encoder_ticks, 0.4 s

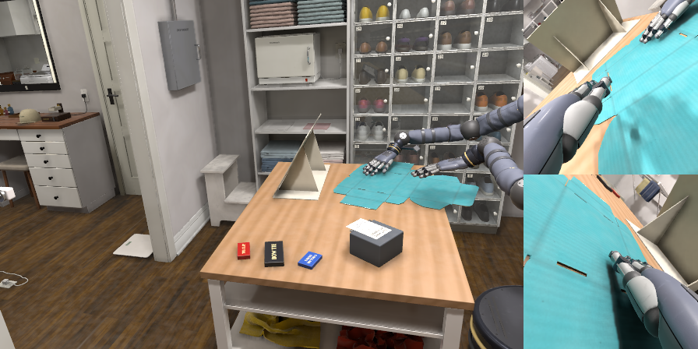R joints 49 31 -45 56 93 -50 -60, 686 -204 802, 19 20 -96, 56 78 27, 30, tips 56 104 74, 26 143 98, 5 154 101, -18 145 98, -40 121 87. L joints 55 44 -75 134 18 -84 71, 465 96 904, 21 -2 -98, -96 20 -21, 30, tips 56 -104 74, 27 -144 97, 5 -153 102, -18 -145 98, -39 -121 87. Torso joints 670. Base. Camera 648 1600 1523, 31 -88 -36, -95 -31 -7
2610,2404,1536,2688,3106,1483,1370,30,56,104,74,26,143,98,5,154,101,-18,145,98,-40,121,87,2676,2549,1193,3568,2252,1094,2853,30,56,-104,74,27,-144,97,5,-153,102,-18,-145,98,-39,-121,87,670,0,0,2048

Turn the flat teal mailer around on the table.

2607,2386,1537,2651,3108,1485,1343,29,57,104,74,27,143,97,4,154,101,-18,146,97,-40,123,85,2570,2627,1109,3585,2065,1206,2895,30,56,-104,74,27,-144,97,5,-154,101,-18,-145,98,-41,-124,84,669,0,0,2048
